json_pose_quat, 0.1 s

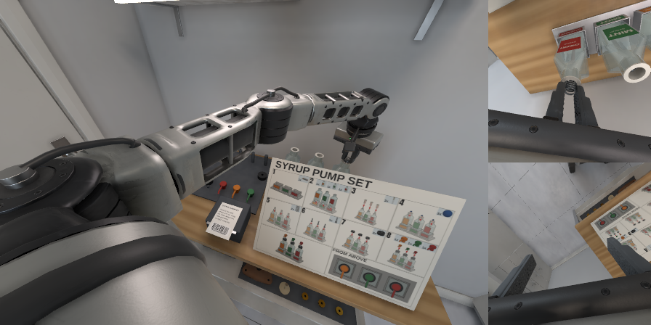R 371 -284 432, 0 0 -100, 0 100 0, 110. L 673 114 201, 29 -4 -95, 14 99 0, 15. Base. Head 44 40. Camera 101 60 547, 55 54 -64, 70 -71 0
{"right": {"position": [0.371, -0.284, 0.432], "rotation": [0.000, 0.001, 1.000, 0.000], "gripper": 0.110}, "left": {"position": [0.673, 0.114, 0.201], "rotation": [0.150, 0.068, 0.986, -0.011], "gripper": 0.015}, "base": [0.000, 0.000, 0.000], "head": [0.776, 0.690]}

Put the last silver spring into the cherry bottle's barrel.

{"left": {"position": [0.673, 0.114, 0.200], "gripper": 0.010}, "head": [0.773, 0.690]}
